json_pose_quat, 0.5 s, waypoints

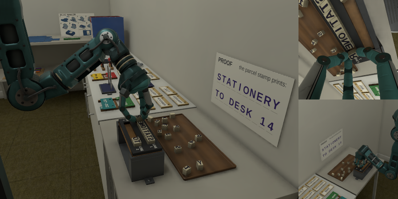R 403 -36 846, 20 -1 -98, -51 85 -11, 14, tips 0 -8 153, 25 14 153, -7 4 153. Base. Camera 236 -663 1173, 27 88 -39, 96 -29 0
{"arm": {"position": [0.403, -0.036, 0.846], "rotation": [0.096, -0.268, 0.958, -0.032], "gripper": 0.014, "thumb": [0.000, -0.008, 0.153], "index": [0.025, 0.014, 0.153], "middle": [-0.007, 0.004, 0.153]}, "base": [0.000, 0.000, 0.000]}

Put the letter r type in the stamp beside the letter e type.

{"arm": {"position": [0.403, -0.037, 0.840], "rotation": [0.038, -0.268, 0.963, -0.018], "gripper": 0.000, "thumb": [0.000, -0.006, 0.152], "index": [0.018, 0.011, 0.151], "middle": [-0.003, 0.001, 0.150]}}
